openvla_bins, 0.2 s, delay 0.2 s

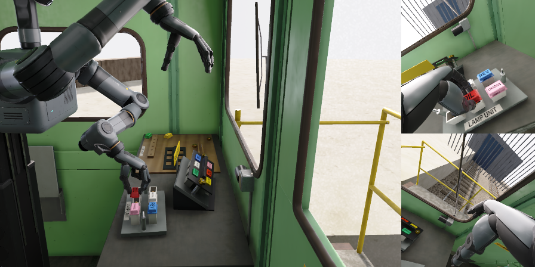R -39 -182 937, -1 95 31, 100 3 -5, 96, tips 17 -13 122, 29 106 123, 6 107 125, -18 107 121. L -220 188 1154, 1 99 15, -99 3 -12, 17, tips 17 -29 123, 25 -63 125, 6 -63 125, -14 -42 57. Base. Camera 639, 1 -95 -31

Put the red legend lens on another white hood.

128 128 128 128 128 128 255 128 128 128 128 128 128 128 128 128 128 128 128 128 129 128 128 128 128 7 128 128 128 128 128 128 128 128 128 128 128 128 128 128 128
